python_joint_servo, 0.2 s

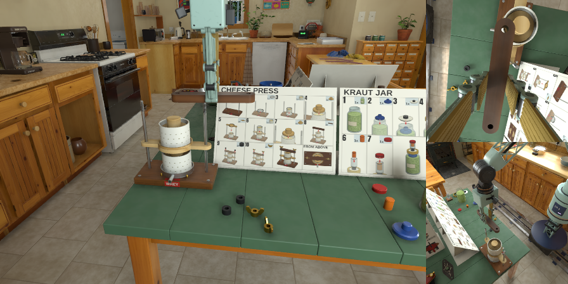R joints 10 40 85 0 54 78, 884 -156 308, 1 -1 -100, 100 3 1, 36. Torso joints 144. Base. Camera 132 -280 491, 90 15 -40, 16 -99 -2
arm.servo_j([0.179, 0.702, 1.481, -0.008, 0.948, 1.363])
arm.gripper.move(0.036)
torso.move(0.144)
base.move(0.000, 0.000, 0.000)

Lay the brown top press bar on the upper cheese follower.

arm.servo_j([0.123, 0.711, 1.435, 0.003, 1.002, 1.421])
arm.gripper.move(0.000)
